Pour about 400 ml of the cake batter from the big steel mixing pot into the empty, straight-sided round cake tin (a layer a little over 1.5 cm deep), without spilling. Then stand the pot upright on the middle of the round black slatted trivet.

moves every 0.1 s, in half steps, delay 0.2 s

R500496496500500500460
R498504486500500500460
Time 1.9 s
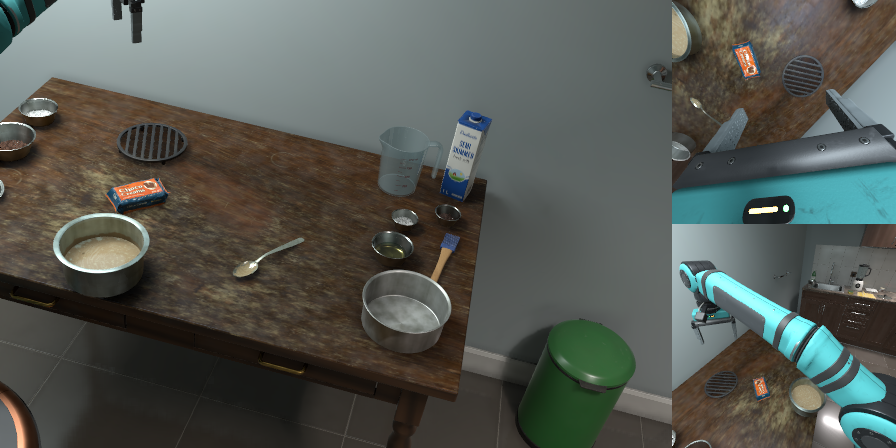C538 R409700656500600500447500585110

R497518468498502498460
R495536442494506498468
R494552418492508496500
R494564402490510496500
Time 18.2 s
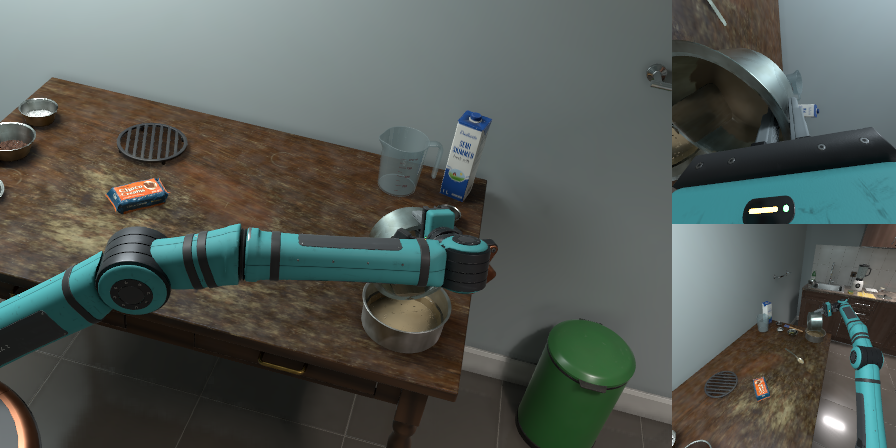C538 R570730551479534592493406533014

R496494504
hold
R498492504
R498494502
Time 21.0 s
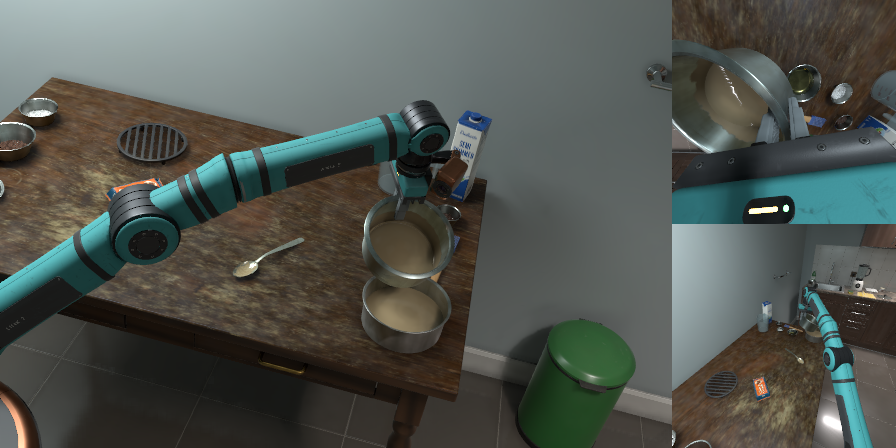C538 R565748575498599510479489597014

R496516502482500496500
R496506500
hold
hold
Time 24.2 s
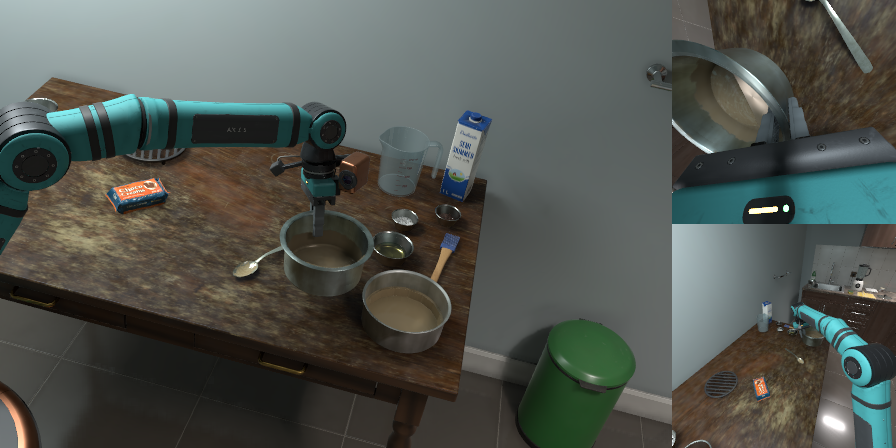C538 R521761568508596473476528593014

R474574498
R488566498
R496548500
R498534500
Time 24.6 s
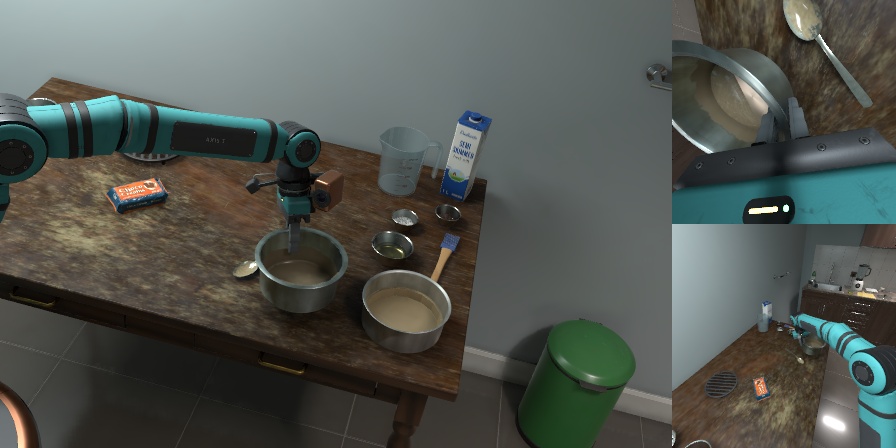C538 R512774567508596473476528593014

R498516500
R498506500
hold
hold
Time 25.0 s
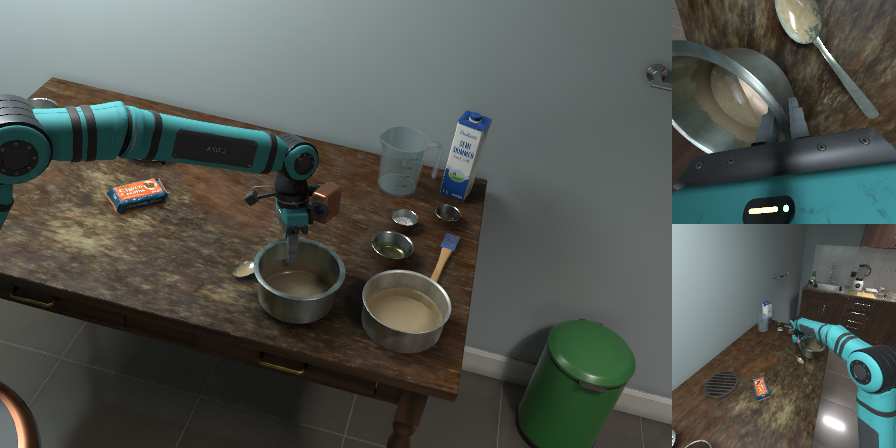C538 R512780567508596473476528593014

hold
hold
R500496498
R500494496
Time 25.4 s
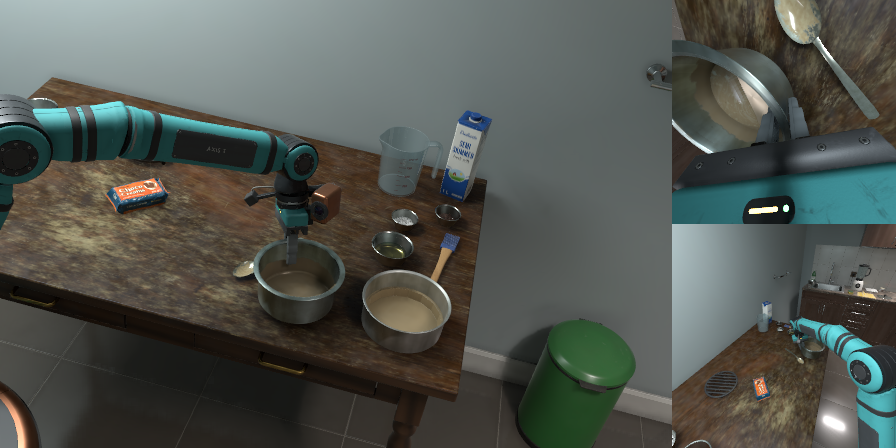C538 R512780567508596473476528593014

hold
hold
hold
hold
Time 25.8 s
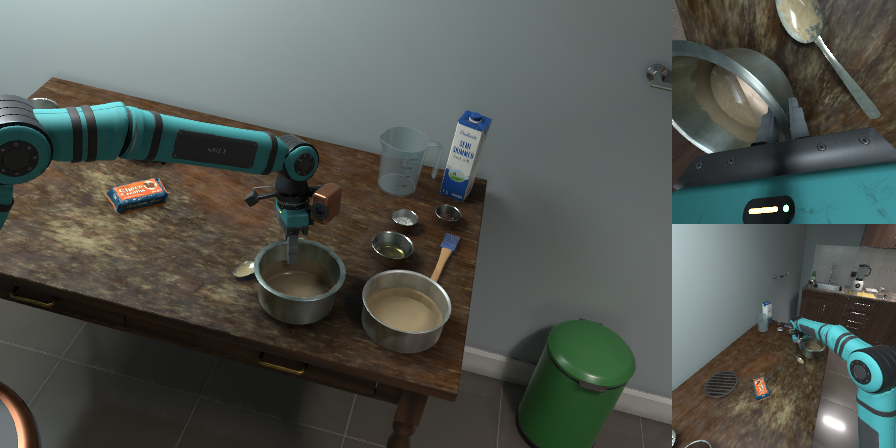C538 R512780567508596473476528593014

hold
hold
hold
R500500500
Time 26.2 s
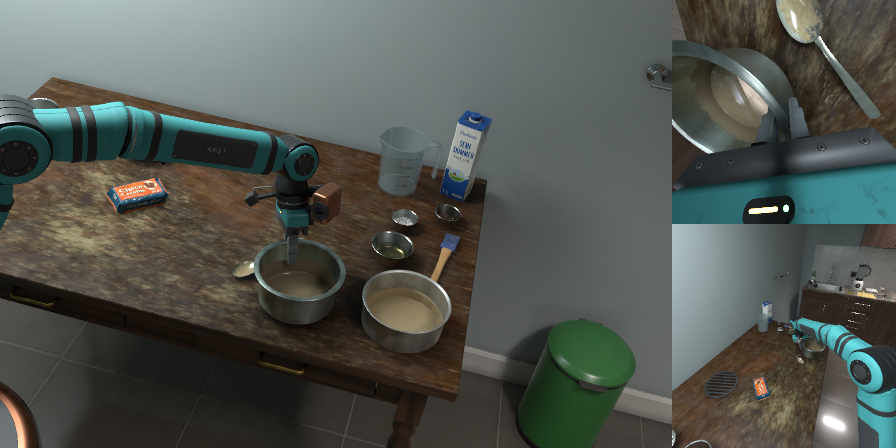C538 R512780567508596473476528593014

R500504500
R500508500
R498510500
R498510500
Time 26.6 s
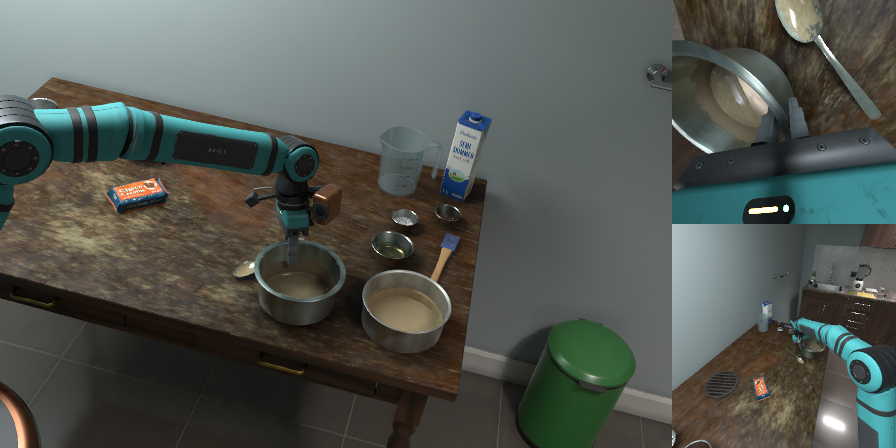C538 R512781567508596473476528593014

R498510500
R498496500
hold
hold
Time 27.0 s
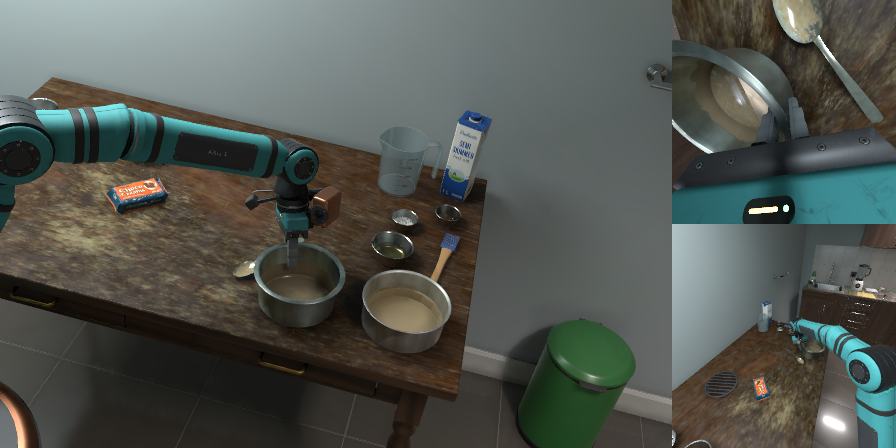C538 R512783567508596473476528593014

hold
hold
hold
hold
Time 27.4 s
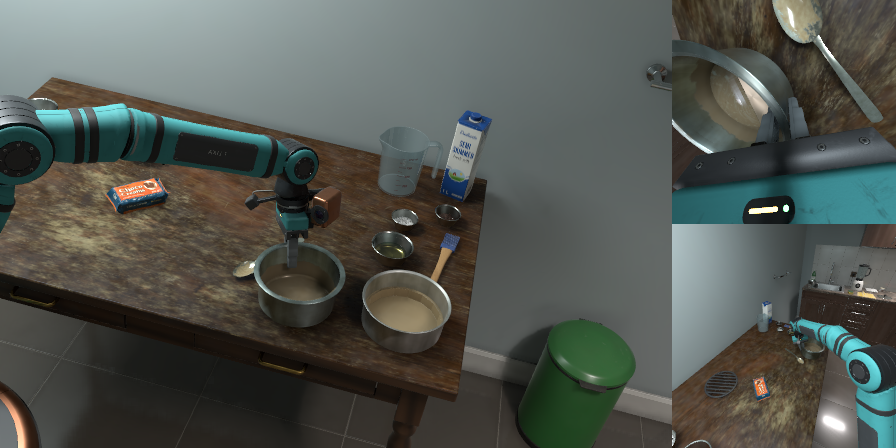C538 R512783567508596473476528593014

R498498498500500500528
hold
hold
hold
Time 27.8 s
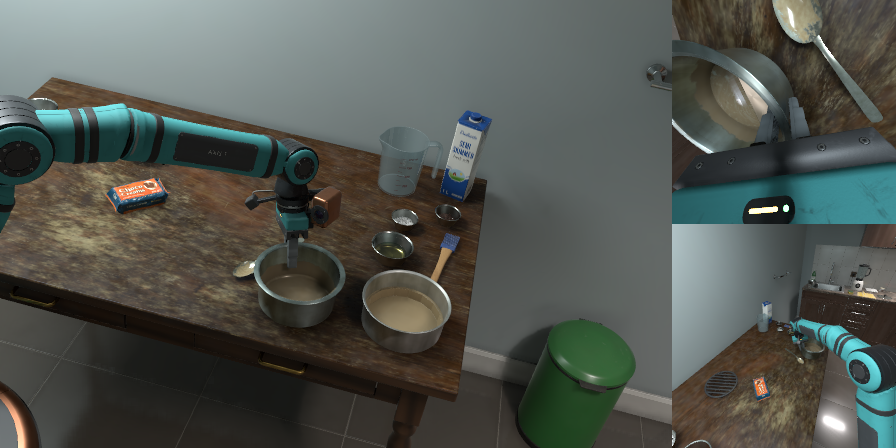C538 R512783567508596473476528593027

R498496500
R498484504
R496468508
R494444514
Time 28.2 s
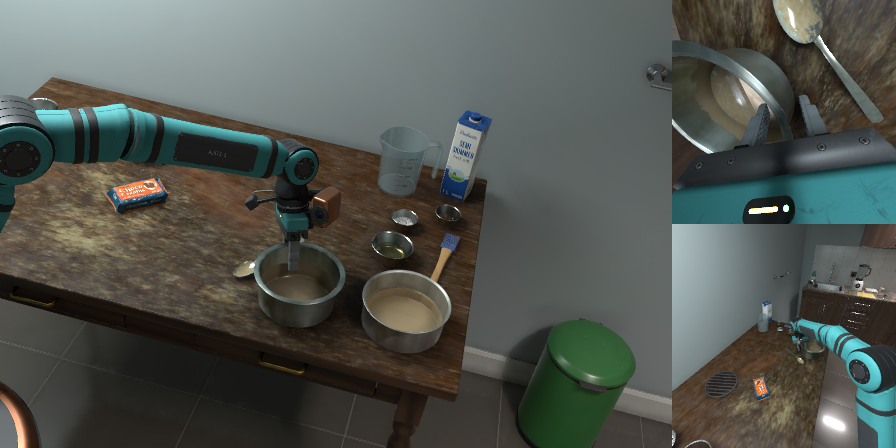C538 R512783567508596473476528593042

R492424520
R502404524
R516394524502500500500
R548408515504500500500
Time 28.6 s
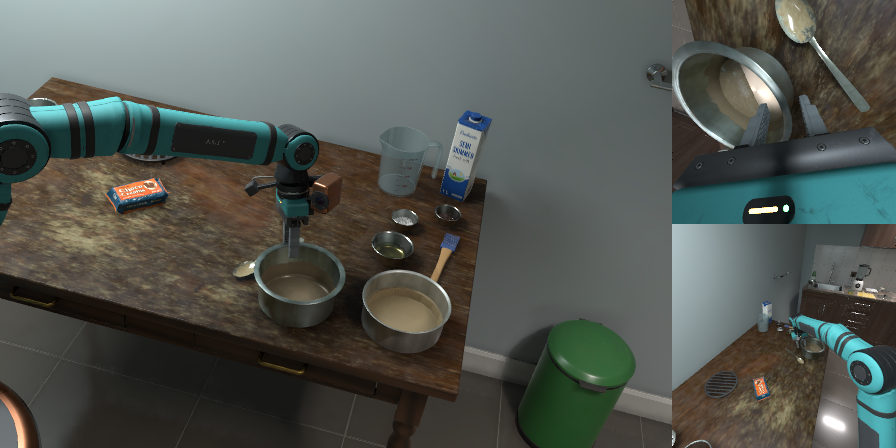C538 R511773570508596473476528593042

R582436500506500502500
R608468486506498502500
R620486478508498502500
R621492474508498502500
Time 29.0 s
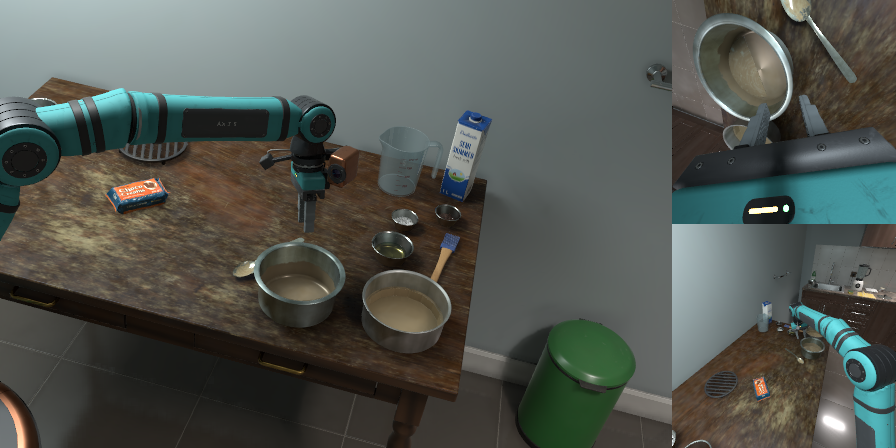C538 R520758572507597475476526594042

R623492474508500502500
R623492474508500502500
R622494476508500500500
R617502474506500500500
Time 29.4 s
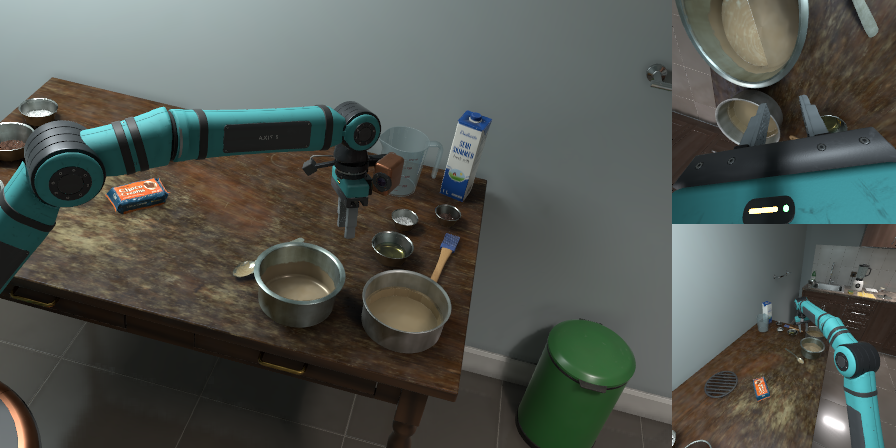C538 R542757568505598480475521595042

R607514474506500500500
R582530478
R552540483
R524534490502500500500
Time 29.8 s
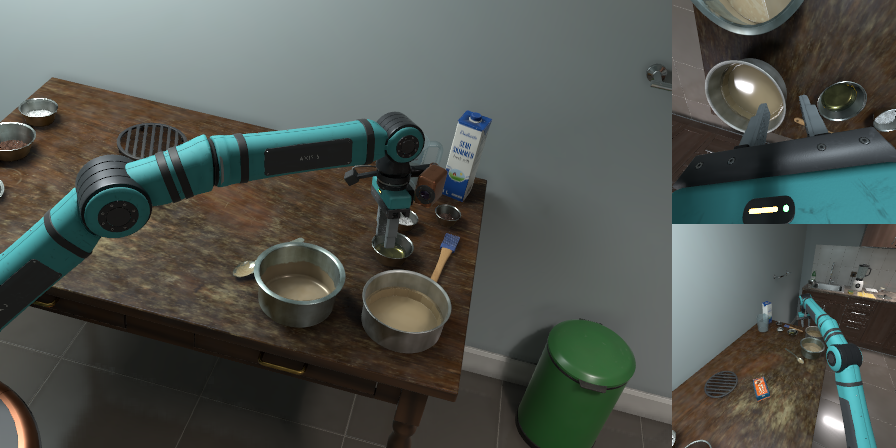C538 R562758564504599484474516595042

hold
hold
hold
hold
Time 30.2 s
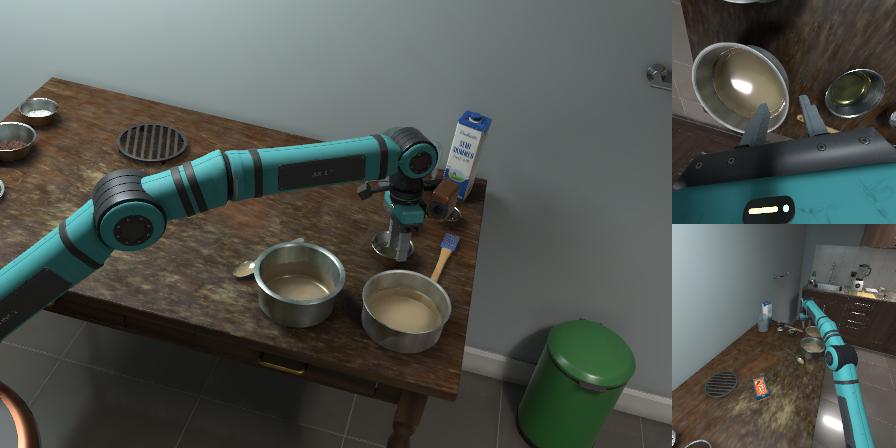C538 R567764563504599485474515595042

hold
hold
R496498502
hold
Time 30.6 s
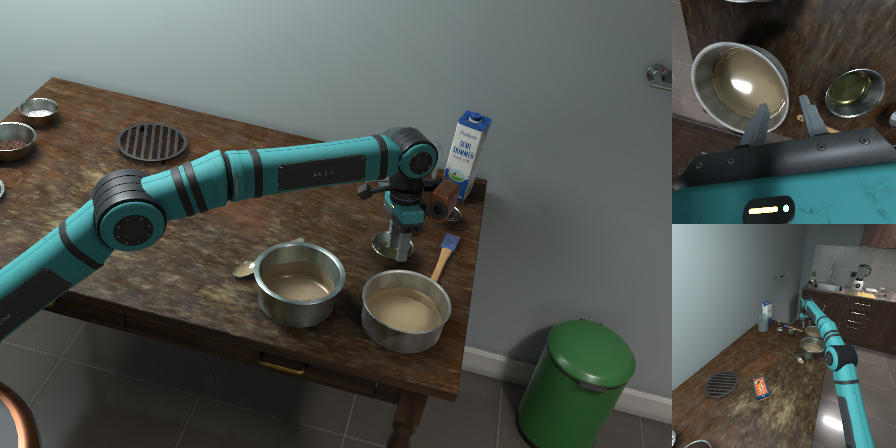C538 R567764563504599485474515595042

R496496502
hold
hold
hold
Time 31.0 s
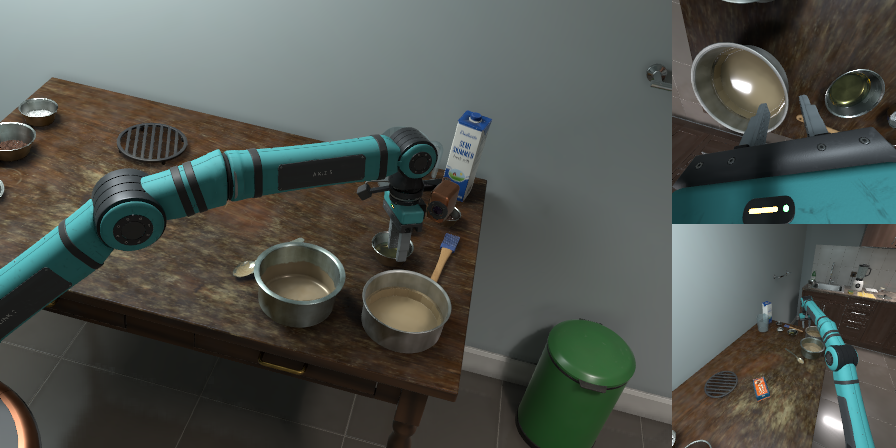C538 R567764563504599485474515595042

R498512498
R498528496
R500548492
R500560490
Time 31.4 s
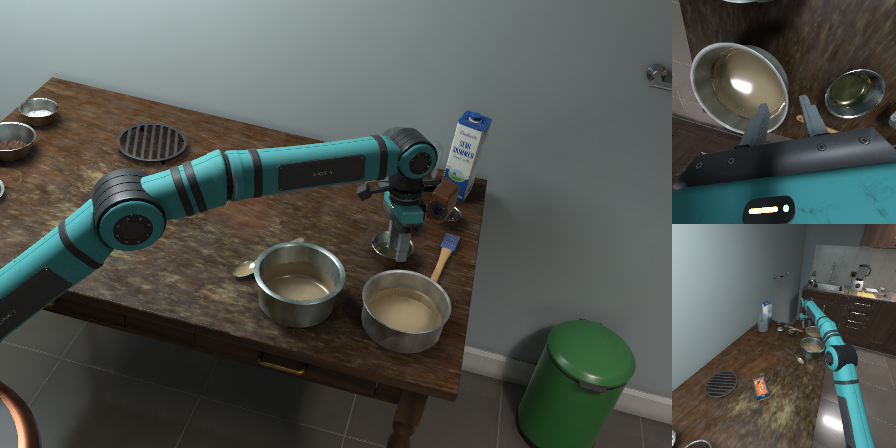C538 R567765563504599485474515595042

R502566488
R500566490
R500556492
R498542494
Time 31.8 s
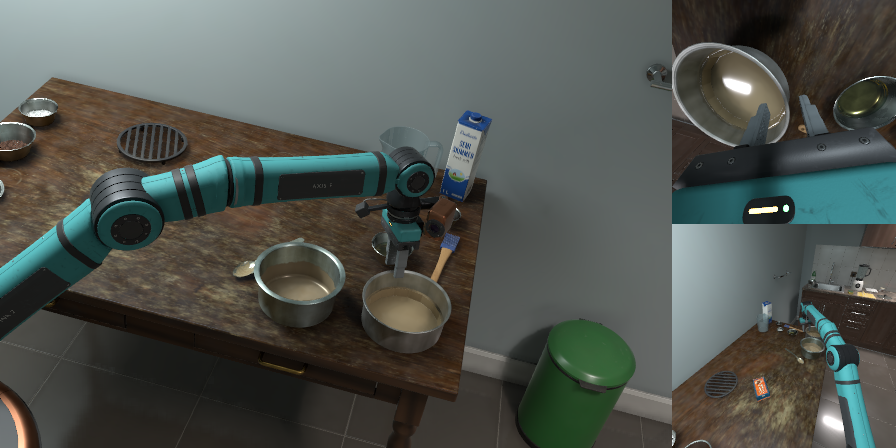C538 R568776561504599485474515595042

R498526494
R500516496
R498508498
R498504500
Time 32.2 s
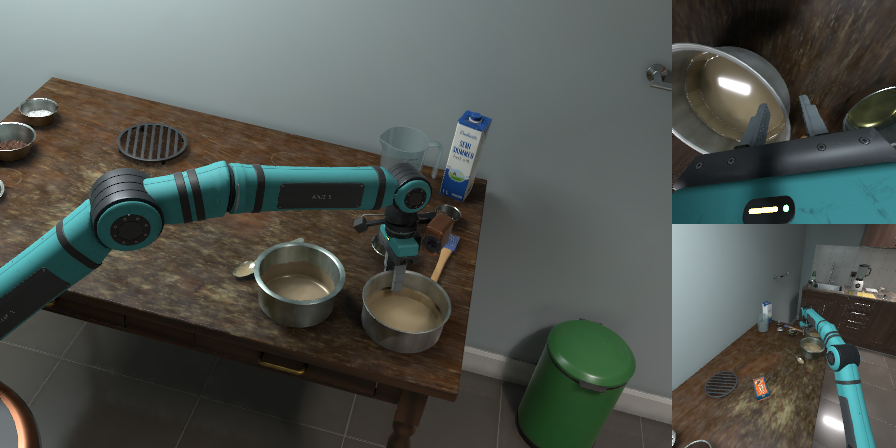C538 R568783560504599485474515595042

hold
hold
R498496500500500500460
R498496500500500500460
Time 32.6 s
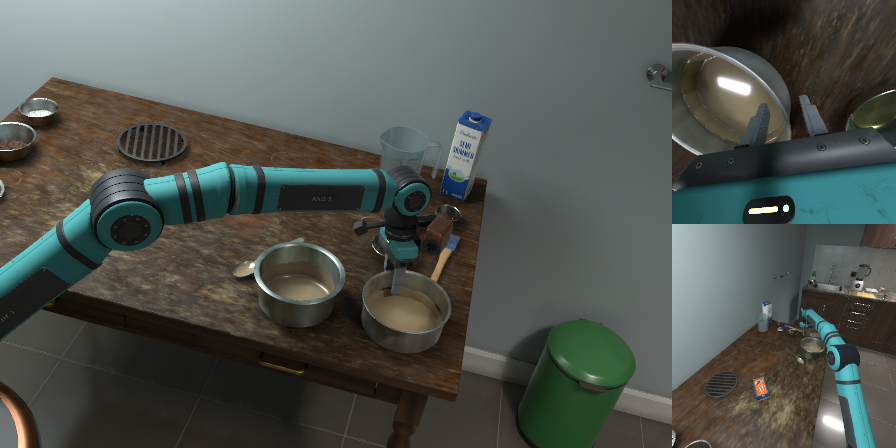C538 R568784560504599485474515595042

R498496500500500500460
R498498500500500500479
hold
hold
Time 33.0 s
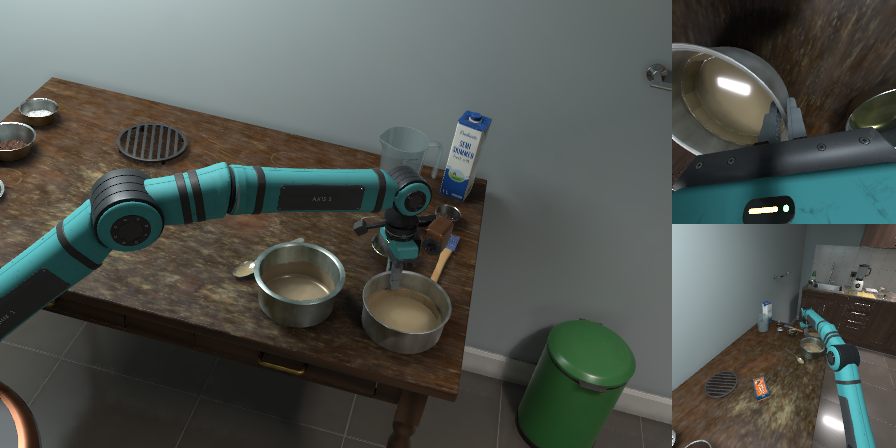C538 R568784560504599485475515596010

hold
hold
R498488500498498498500
R498478500496498498500
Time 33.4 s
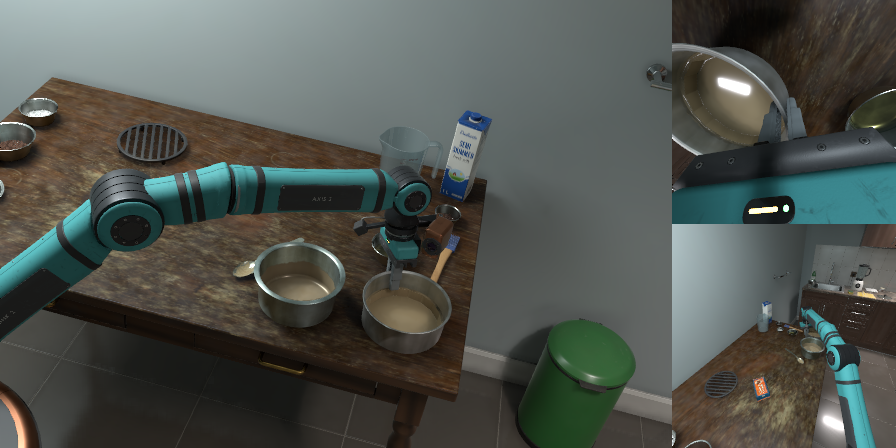C538 R568784560504599485475515596010

R496462500
R496448500
R496436500
R498426498
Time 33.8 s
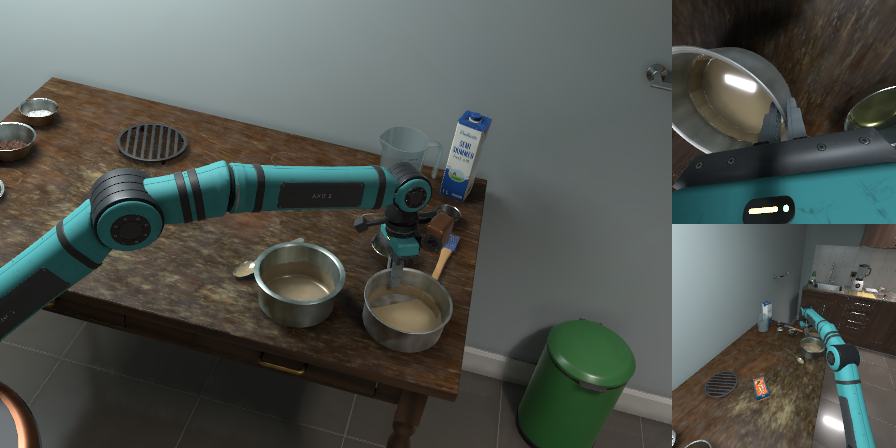C538 R568782560504599484474516595010

R498426500
R498438500
R498462500
hold
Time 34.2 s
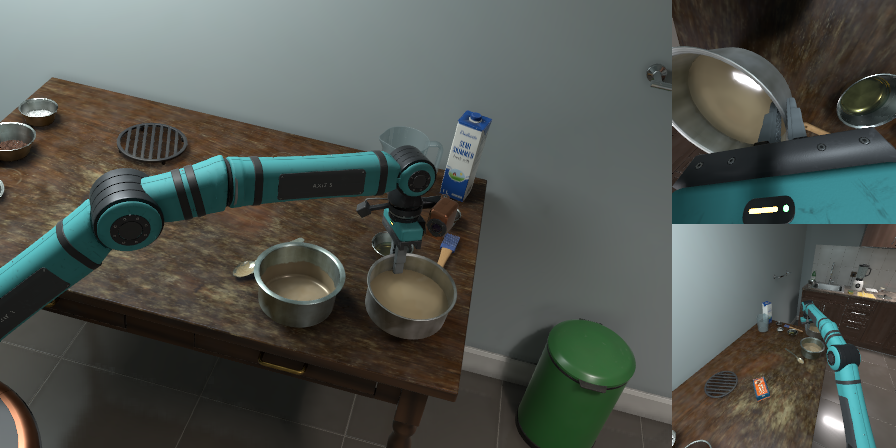C538 R568771560504599485474515595010

R498490500
hold
R496492500494500498500
R496492500
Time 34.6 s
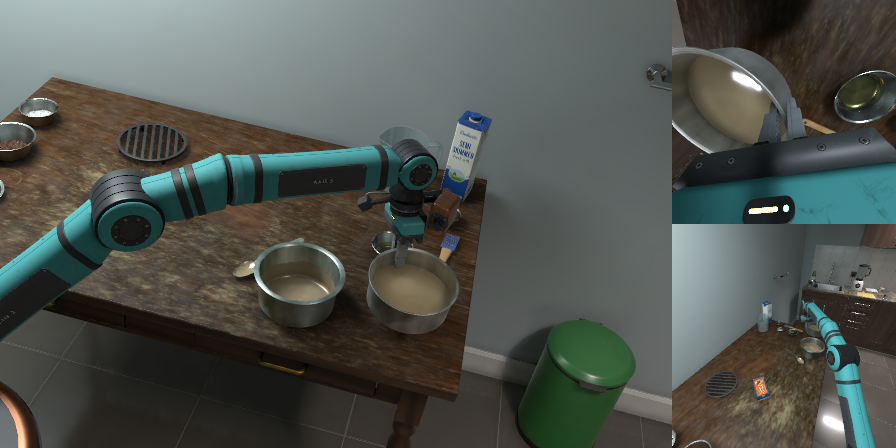C538 R568768560504599486474515595010

hold
hold
hold
R498492500494500498500
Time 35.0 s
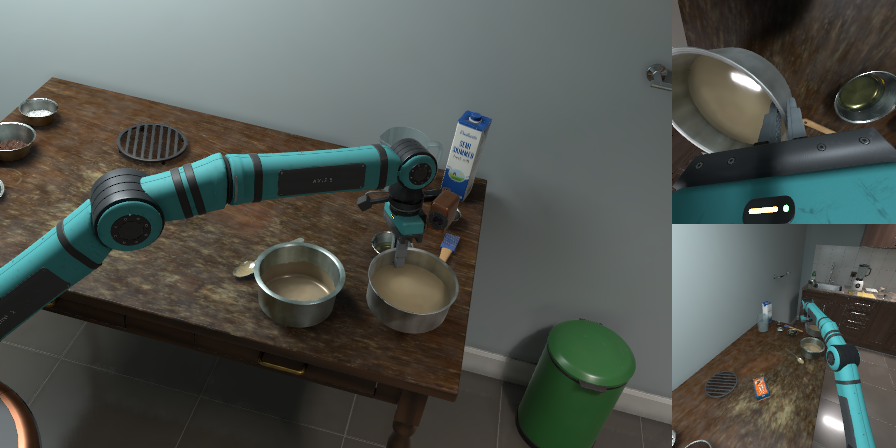C538 R568768560505599485474516595010

hold
R496486500
R490476500492500498500
R480462504490502498500
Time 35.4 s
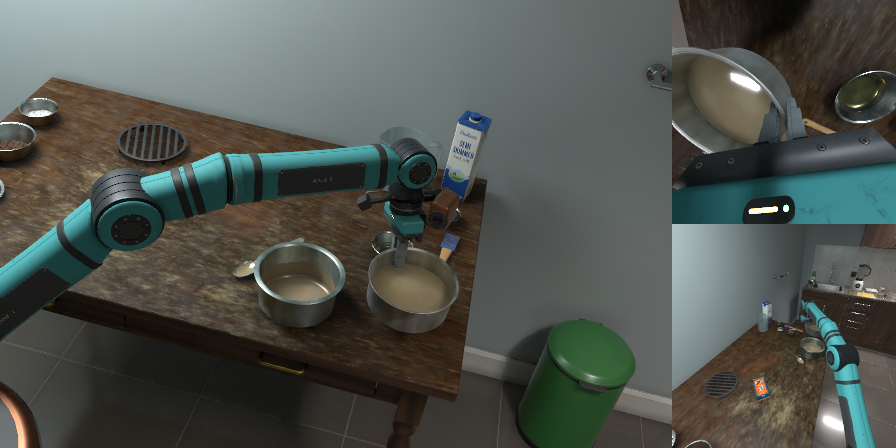C538 R568768560505599484474517595010

R468450509488502496500
R450448517488504498500
R431452527
R413464536
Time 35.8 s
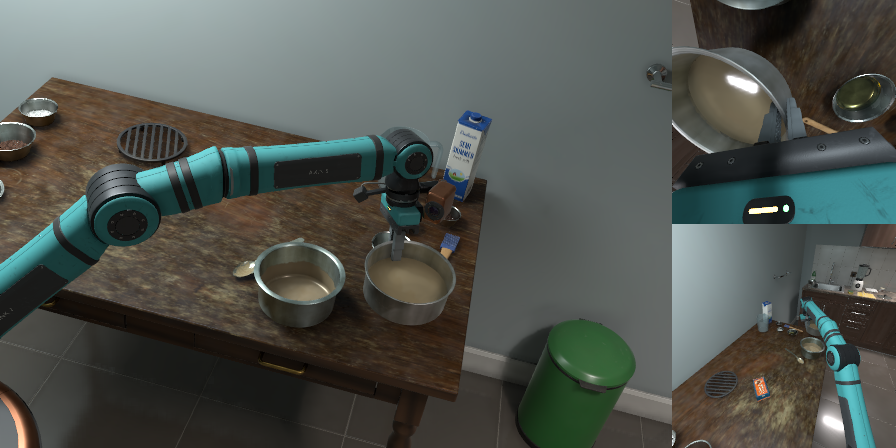C538 R565763561505598480475520595010

R401476544498500498500
R393482548500500500500
R391484548502500500500
R391480548504500502500
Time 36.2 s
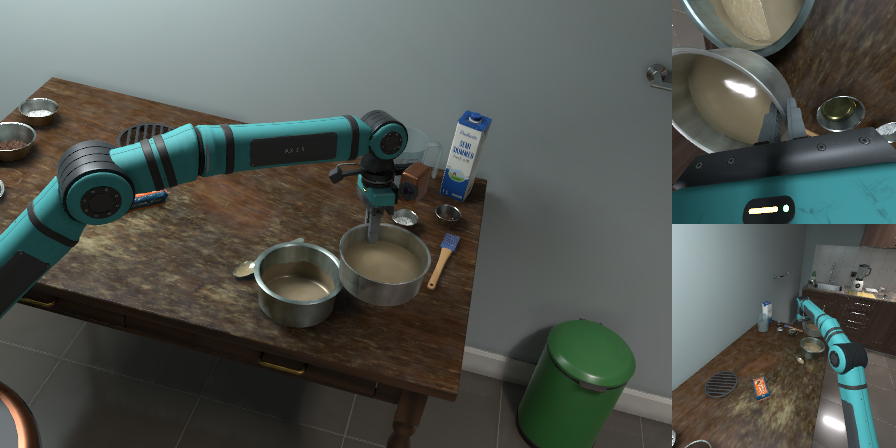C538 R550759567505598479477521595010

R391476550508500502500
R391466548512500504500
R393460548518498504500
R401456542520498504500
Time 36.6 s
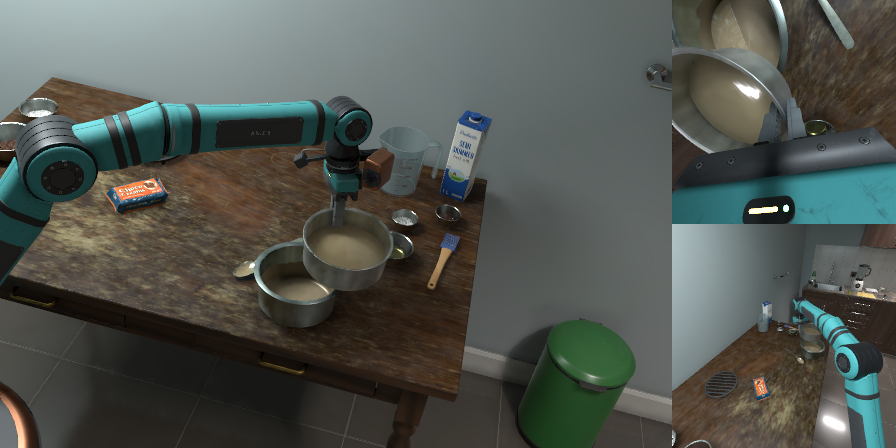C538 R531756575504599485477515596010

R413456536520498504500
R431460529516500504500
R446464523514500504500
R458470517512500504500
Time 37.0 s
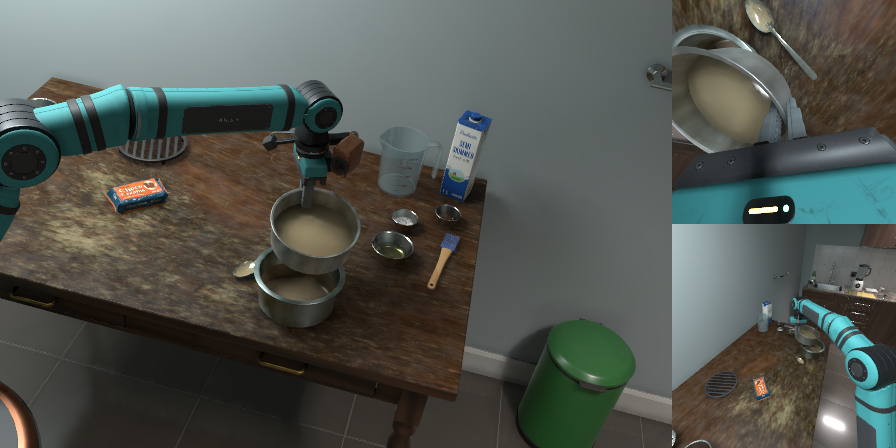C538 R514750582500600499476501597010

R468474511508500502500
R478480506504500500500
hold
hold
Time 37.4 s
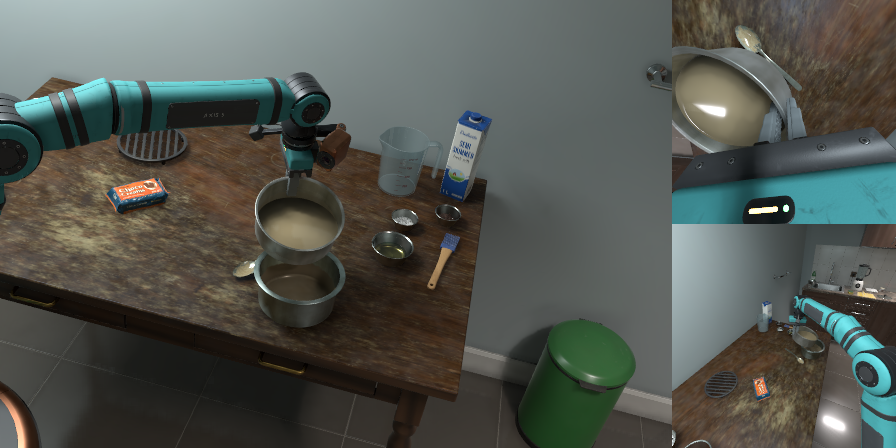C538 R507746585497600508476492597010

hold
hold
hold
hold
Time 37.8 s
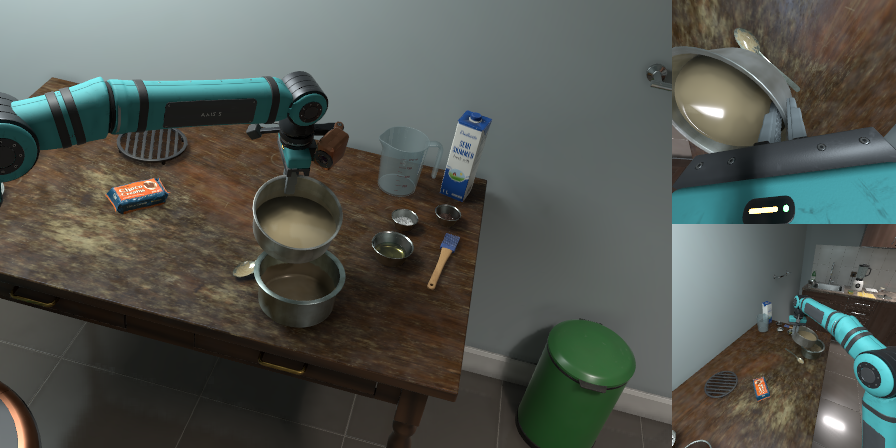C538 R507746586497600509476491597010

R500494496
hold
hold
R498492498496500500500
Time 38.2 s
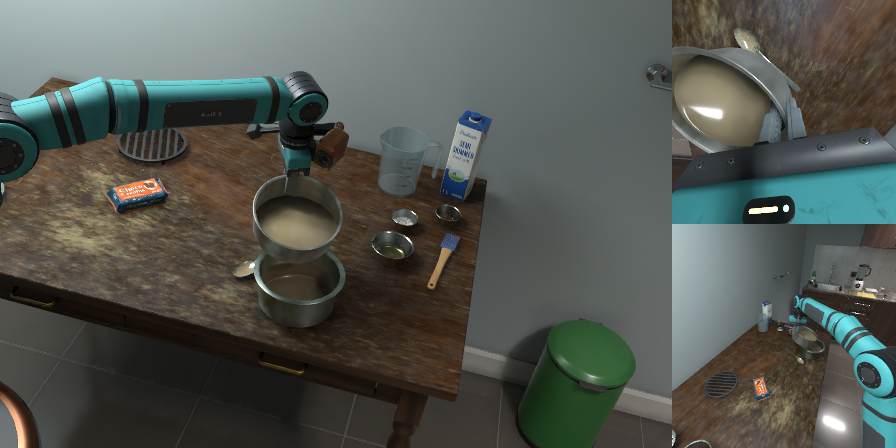C538 R507746586498600509476491597010

hold
hold
R498486500502500500500
R498476500508500502500
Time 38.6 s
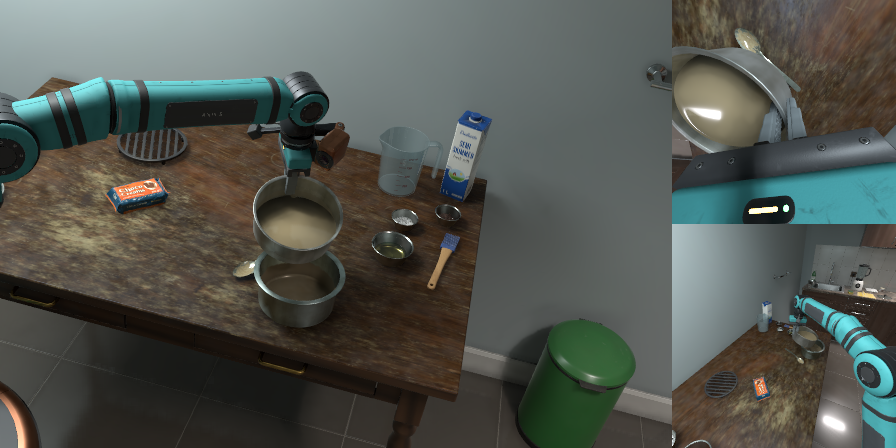C538 R507746585497600509476491597010

R500464496518500504500
R500456490524500504500
R502454484528500507500
R502454480528500507500
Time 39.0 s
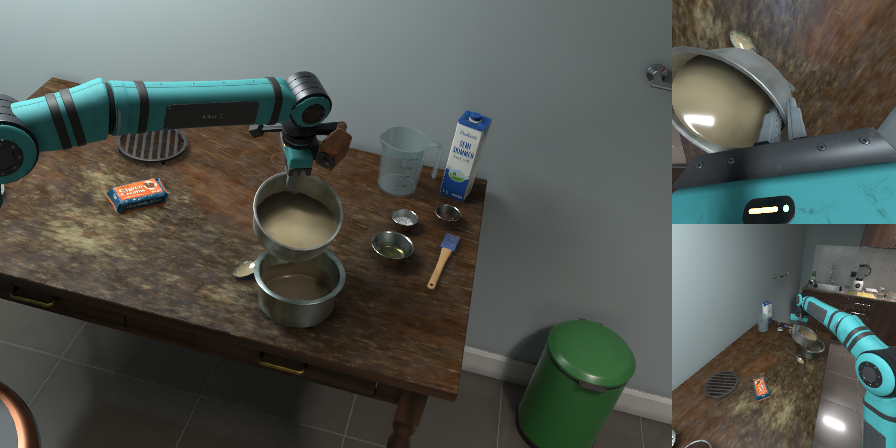C538 R507743586495598517476482595010

R502458480528500507500
R502462480526498506500
R500468480520500504500
R502474482516500504500
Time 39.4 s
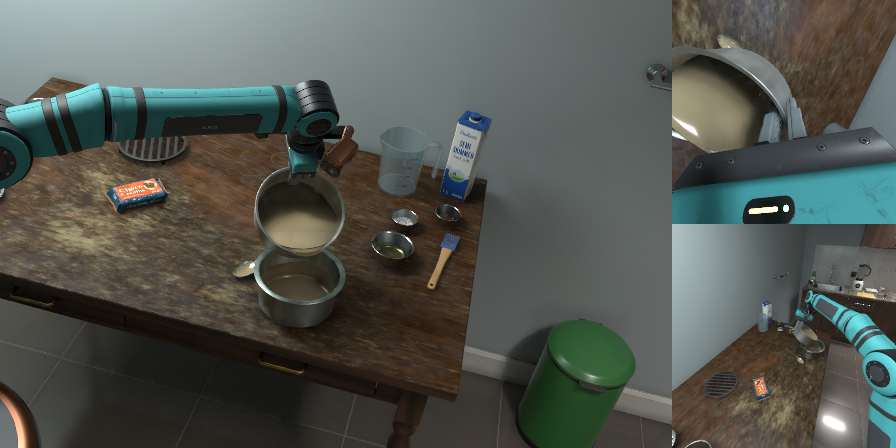C538 R508736583490593537478462590010

R500480486512500502500
R500482488510500502500
hold
hold
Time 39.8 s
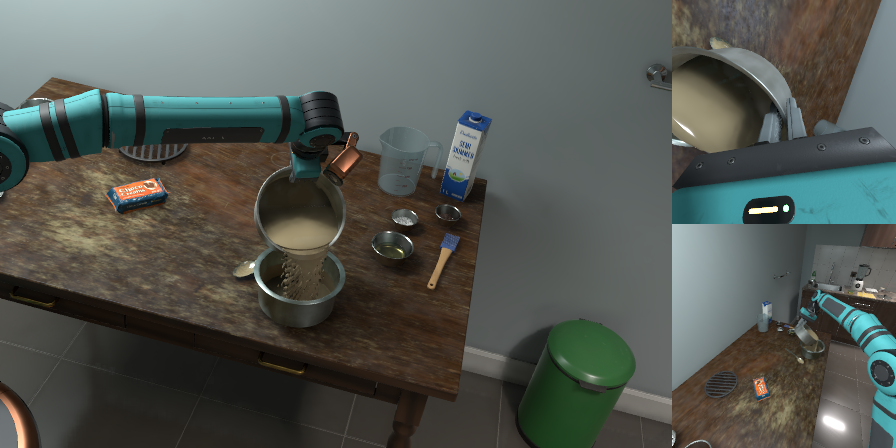C538 R508733580487587547479451585010

hold
hold
hold
hold
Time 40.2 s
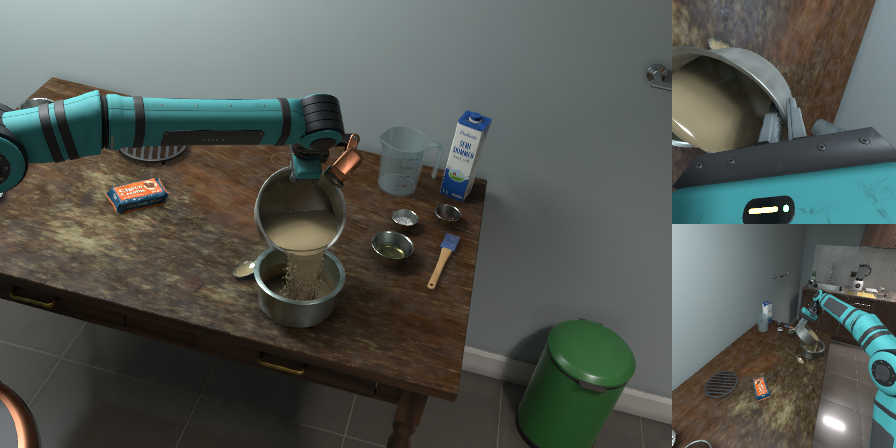C538 R508732580486586549479449584010

hold
hold
hold
hold
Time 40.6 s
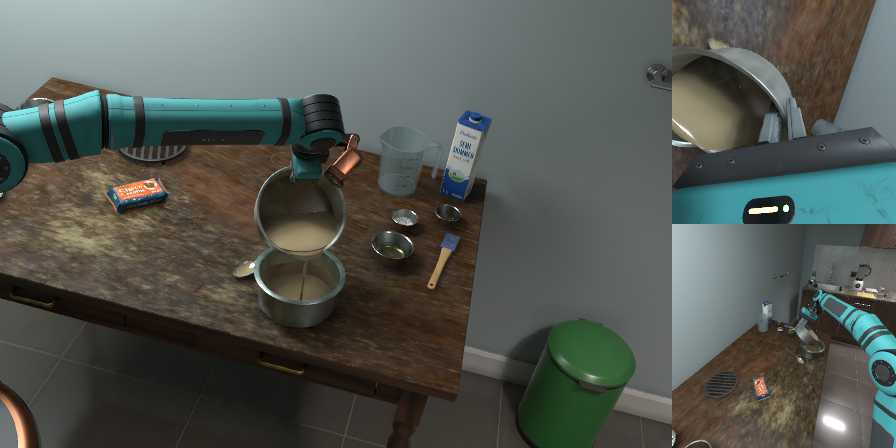C538 R508732580486586549479449584010

hold
hold
hold
hold
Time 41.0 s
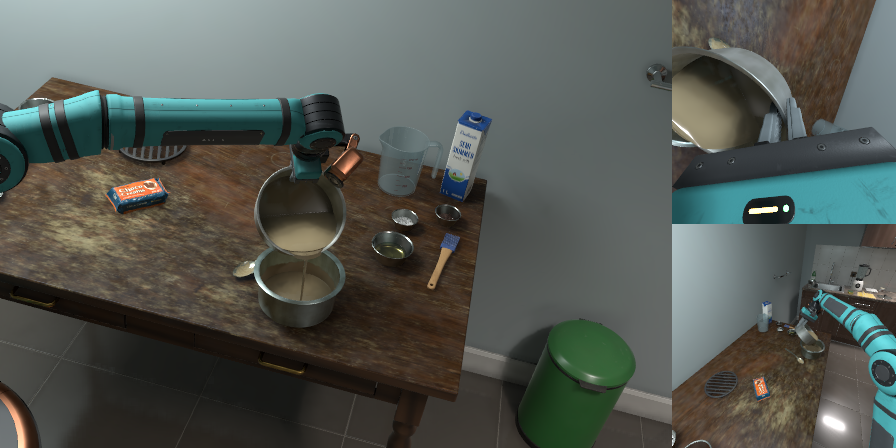C538 R508732580486586549479449584010

hold
hold
hold
hold
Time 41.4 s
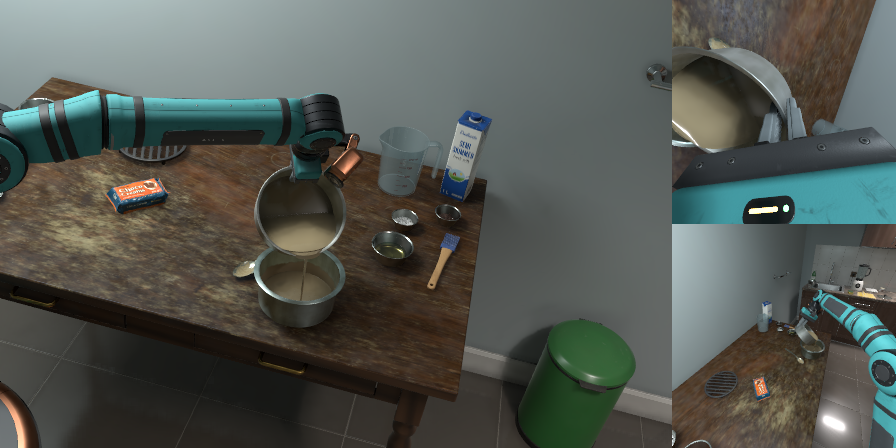C538 R508732580486586549479449584010

hold
hold
hold
R498496500496500500500
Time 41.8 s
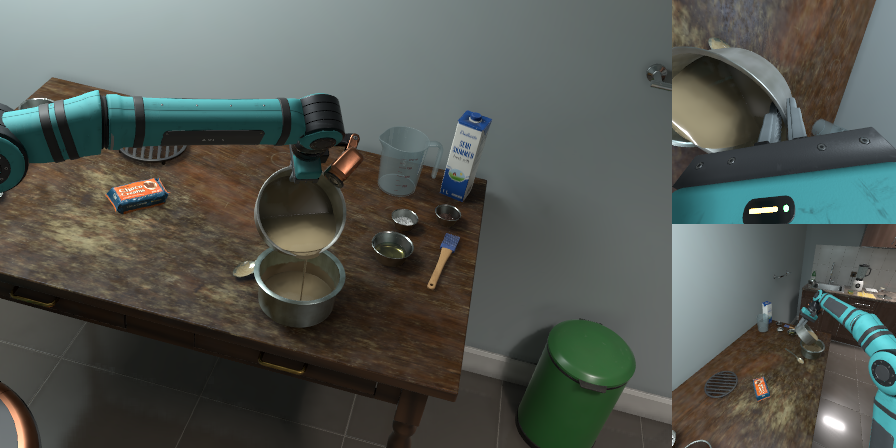C538 R508732580486586549479449584010

R496504508486500496500
R494516516474500494500
R492530524464500489500
R490538526458500489500
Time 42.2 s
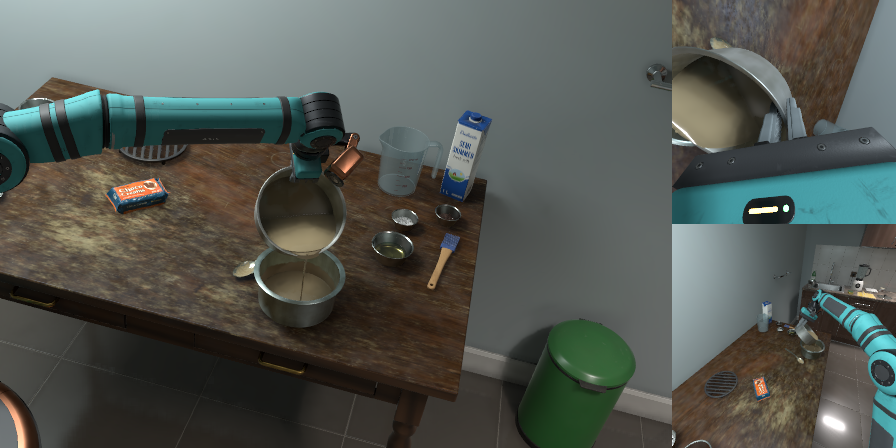C538 R508733580487588546479453586010

R492546524454500489500
R492548520454500489500
R494550516454500487500
R494552510454500487500
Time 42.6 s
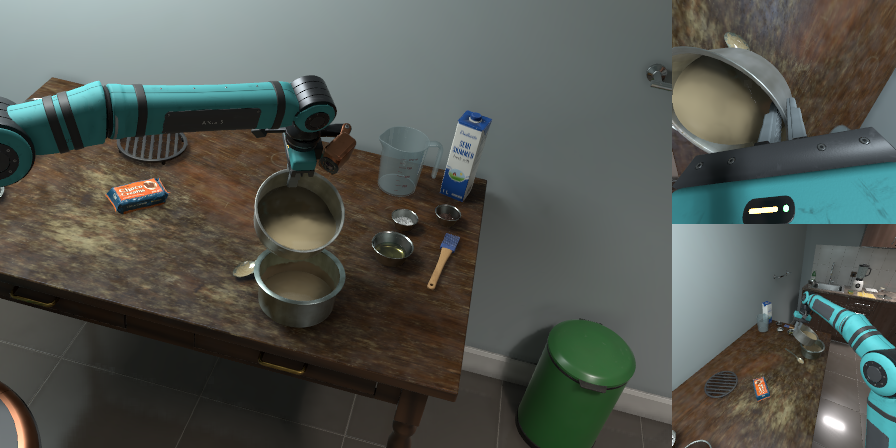C538 R507740584493597523477476594010

R496552504454500487500
R496550502458500489500
R498542498464500491500
R498530496472500493500
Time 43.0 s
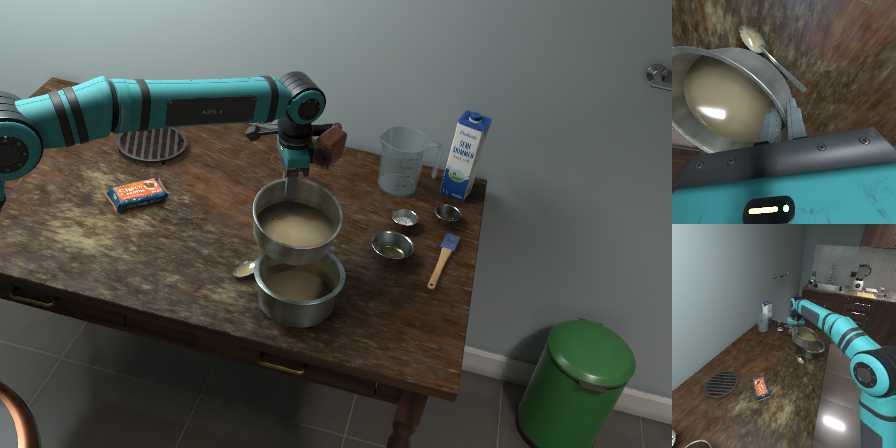C538 R507750586500600497476503597010

R498516496482500496500
hold
hold
hold
